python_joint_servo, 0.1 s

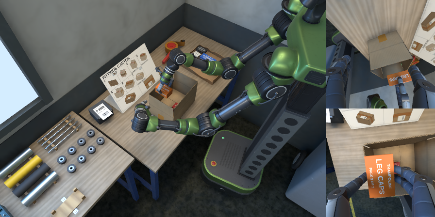R joints -37 39 83 19 -85 142, 593 188 274, 14 -2 -99, -23 -97 -1, 51, tips 0 -34 145, 12 34 147, -12 34 147. L joints 33 32 79 67 -102 148, 587 354 251, -13 -62 -78, 84 -49 25, 126, tips 0 75 146, 12 -74 147, -12 -74 146. Torso joints 657. Base. Camera 204 1021 1368, 25 -52 -82, -90 -43 1
right.servo_j([-0.643, 0.673, 1.448, 0.337, -1.475, 2.475])
right.gripper.move(0.051)
right.move_thumb(0.000, -0.034, 0.145)
right.move_index(0.012, 0.034, 0.147)
right.move_middle(-0.012, 0.034, 0.147)
left.servo_j([0.573, 0.555, 1.386, 1.166, -1.780, 2.578])
left.gripper.move(0.126)
left.move_thumb(0.000, 0.075, 0.146)
left.move_index(0.012, -0.074, 0.147)
left.move_middle(-0.012, -0.074, 0.146)
torso.move(0.657)
base.move(0.000, 0.000, 0.000)

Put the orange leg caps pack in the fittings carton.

right.servo_j([-0.646, 0.676, 1.443, 0.333, -1.473, 2.477])
right.gripper.move(0.036)
right.move_thumb(0.000, -0.024, 0.143)
right.move_index(0.012, 0.025, 0.146)
right.move_middle(-0.012, 0.025, 0.145)
left.servo_j([0.576, 0.556, 1.381, 1.168, -1.781, 2.574])
base.move(0.009, -0.039, 0.034)
